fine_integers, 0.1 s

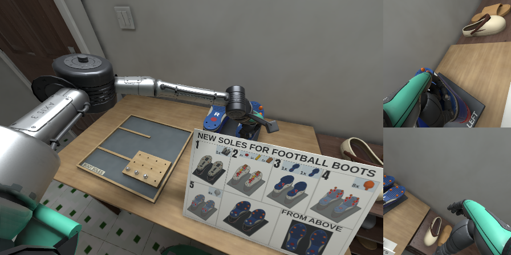R 481 -335 551, 0 0 -100, 100 0 0, 96, tips 15 -12 123, 21 106 124, 4 106 125, -13 107 122, -28 104 102. L 539 -29 132, -1 0 -100, -84 54 1, 4, tips 17 -33 106, 18 -60 108, 7 -44 68, -9 -40 61, -21 -40 55. Base. Head 20 39. Camera 129 29 553, 66 27 -71, 34 -94 -4
48124,-33475,55058,-22157,-22206,37,9600,1494,-1205,12306,2110,10565,12424,395,10633,12532,-1254,10668,12163,-2815,10435,10223,53920,-2887,13188,15006,-27560,-72,359,1739,-3307,10604,1822,-5971,10758,668,-4361,6838,-947,-4038,6112,-2102,-3983,5504,0,0,0,3494,6807

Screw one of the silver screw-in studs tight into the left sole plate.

48045,-33485,55101,-22162,-22213,31,9600,1492,-1200,12307,2112,10562,12425,393,10631,12533,-1256,10666,12164,-2816,10434,10224,53852,-2940,13149,9990,-29741,52,0,1861,-4254,10087,2031,-4854,10224,667,-4363,6624,-950,-4044,5889,-2076,-3985,5424,1,-2,4,3491,6804
